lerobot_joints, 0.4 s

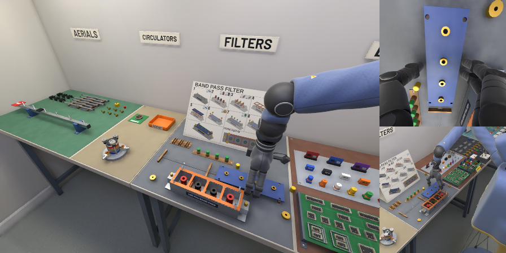R joints 116 27 -118 123 -64 11 7, 618 -74 27, -1 1 -100, -100 8 1, 87, tips 0 -56 177, 15 54 178, -15 54 178. Torso joints 596. Camera 140 24 578, 78 27 -57, 32 -95 0
{"j1.pos": 115.9, "j2.pos": 27.0, "j3.pos": -118.3, "j4.pos": 122.7, "j5.pos": -64.4, "j6.pos": 11.3, "j7.pos": 7.0, "grip.pos": 57, "thumb_x.pos": 0.0, "thumb_y.pos": -56.0, "thumb_z.pos": 176.9, "index_x.pos": 15.2, "index_y.pos": 53.6, "index_z.pos": 178.1, "middle_x.pos": -15.2, "middle_y.pos": 53.7, "middle_z.pos": 178.1, "t1.pos": 596.0}

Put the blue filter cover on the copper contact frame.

{"j1.pos": 115.6, "j2.pos": 27.0, "j3.pos": -118.4, "j4.pos": 122.8, "j5.pos": -64.3, "j6.pos": 10.8, "j7.pos": 7.0, "grip.pos": 54, "thumb_x.pos": 0.0, "thumb_y.pos": -52.0, "thumb_z.pos": 176.9, "index_x.pos": 15.2, "index_y.pos": 49.6, "index_z.pos": 178.1, "middle_x.pos": -15.2, "middle_y.pos": 49.7, "middle_z.pos": 178.1, "t1.pos": 596.1}
